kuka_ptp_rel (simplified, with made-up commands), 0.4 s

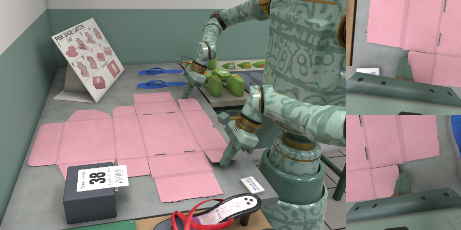R joints 52 63 -79 129 58 -84 91, 397 -259 24, 37 1 -93, 10 -99 3, 0. L joints 65 52 -95 130 59 -93 110, 387 196 23, 38 0 -93, -6 -100 -2, 0. Torso joints 322. Base. Camera 681 825 534, -19 -86 -47, -98 20 3

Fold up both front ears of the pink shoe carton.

R: PTP_REL {A1 1.85, A2 -3.80, A3 2.97, A4 0.92, A5 10.84, A6 -13.22, A7 12.30}
L: PTP_REL {A1 0.37, A2 -3.47, A3 4.62, A4 0.01, A5 11.67, A6 -10.78, A7 11.03}
